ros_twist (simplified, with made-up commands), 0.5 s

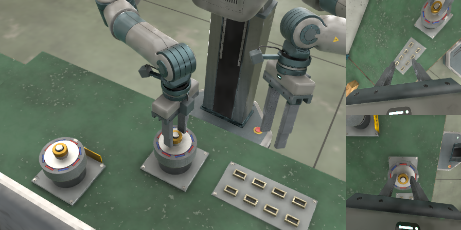R 648 164 127, 0 0 -100, -100 9 0, 49. L 587 398 227, 32 10 -94, -62 -73 -28, 60. Camera 1182 504 936, -55 -36 -75, -55 84 0

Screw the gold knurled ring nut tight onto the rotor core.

right_twist: {linear: {x: 0.000, y: 0.000, z: 0.000}, angular: {x: -0.01, y: 0.01, z: 1.84}}
right_gripper: {position: 0.049}
left_twist: {linear: {x: 0.000, y: 0.000, z: 0.000}, angular: {x: 0.00, y: 0.00, z: 0.00}}
left_gripper: {position: 0.060}
